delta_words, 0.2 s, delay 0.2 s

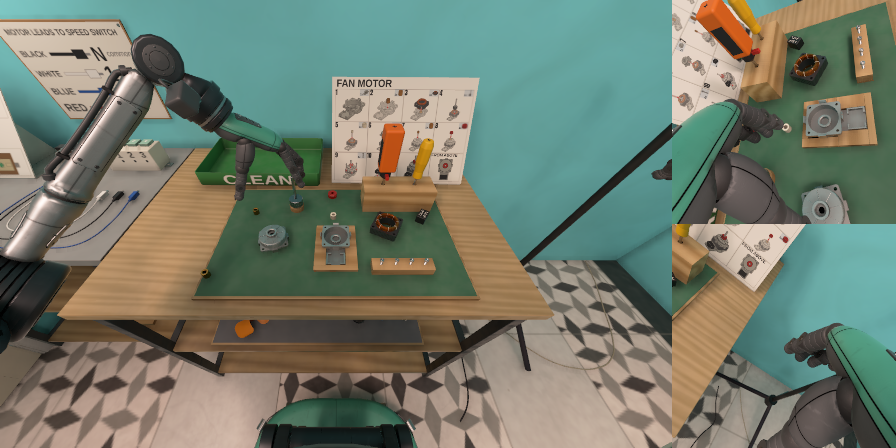R 475 185 212, 0 100 0, 0 0 100, 96, tips 15 -12 123, 21 106 124, 4 106 125, -13 107 122, -28 104 102. L -125 270 343, -1 99 -15, -89 -8 -45, 96, tips 15 12 123, 21 -106 124, 4 -106 125, -13 -107 122, -28 -104 102. Base. Head 0 39. Camera 454, 0 74 68, 100 0 0

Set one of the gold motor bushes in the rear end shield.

R right 0 L left 63 down 19 near 2 tipaway 7 cw 11 tipright 1 B500500500
